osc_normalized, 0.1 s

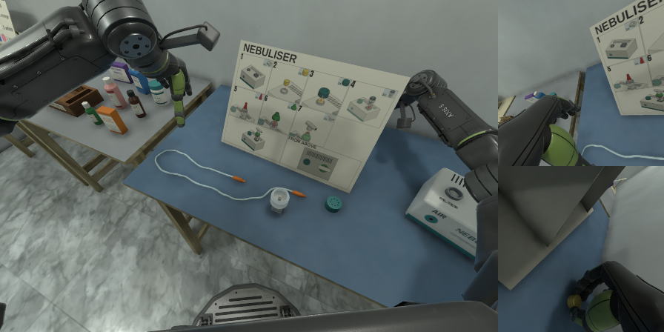R 627 -424 20, 27 -15 -95, 50 87 0, 15, tips 15 32 124, 24 63 125, 6 61 125, -10 40 59, -21 40 53. L 512 108 209, 0 0 -100, -100 0 0, 96, tips 15 12 123, 21 -106 124, 4 -106 125, -13 -107 122, -28 -104 102. Base. Camera 98 -8 492, 62 -5 -78, -8 -100 0

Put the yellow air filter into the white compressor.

[-0.048, -0.010, 0.064, 0.000, 0.000, 0.000, 0.99, 0.000, -0.008, 0.003, 0.000, 0.000, 0.000, 0.000, 0.000, 0.000, 0.000, 0.000, 0.000, -0.002, 0.006, -0.005, 0.003, 0.000, -0.001, 0.000, 0.000, 0.000, -1.00, 0.000, 0.000, 0.000, 0.000, 0.000, 0.000, 0.000, 0.000, 0.000, 0.000, 0.000, 0.000, 0.000, 0.000, 0.000, 0.000, 0.000, 0.000]
